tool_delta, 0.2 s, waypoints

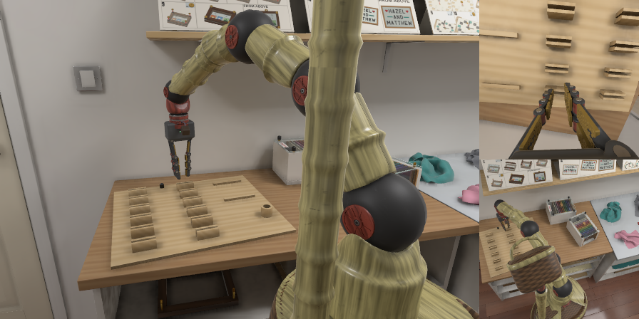R -201 402 1040, 0 100 0, -89 0 -45, 24. Base. Camera 487, 0 32 95, 100 0 0

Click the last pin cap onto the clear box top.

R481518505500500498503 B500500500
